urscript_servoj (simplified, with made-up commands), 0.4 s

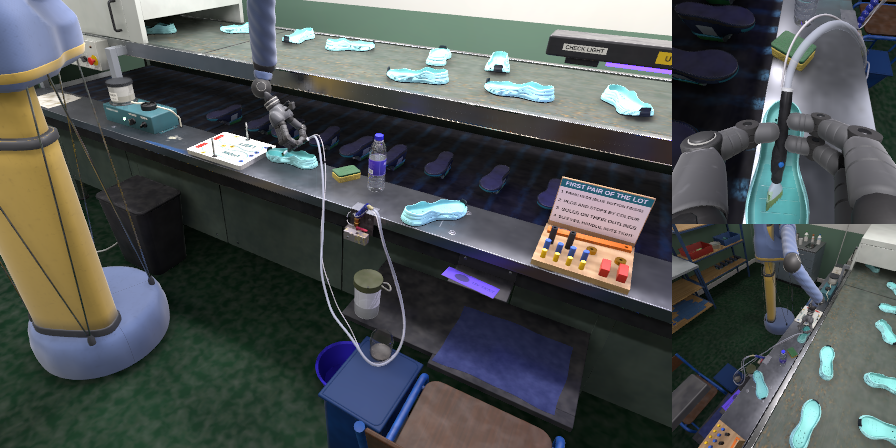R joints 26 86 -77 99 -66 -43 -45, 273 -884 835, -25 -58 -77, -91 42 -2, 6, tips 0 -16 158, 15 12 159, -15 12 159. Torso joints 915. Base. Camera -1387 -1117 1562, 83 4 -55, 6 -100 1
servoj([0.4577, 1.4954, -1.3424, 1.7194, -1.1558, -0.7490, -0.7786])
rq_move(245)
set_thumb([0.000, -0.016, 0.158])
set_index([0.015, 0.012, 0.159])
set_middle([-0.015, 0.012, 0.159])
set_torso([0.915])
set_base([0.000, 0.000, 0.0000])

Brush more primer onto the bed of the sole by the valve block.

servoj([0.4246, 1.5386, -1.3565, 1.6692, -1.0374, -0.7092, -0.8890])
rq_move(255)
set_thumb([0.000, 0.000, 0.147])
set_index([0.015, -0.004, 0.148])
set_middle([-0.015, -0.001, 0.154])
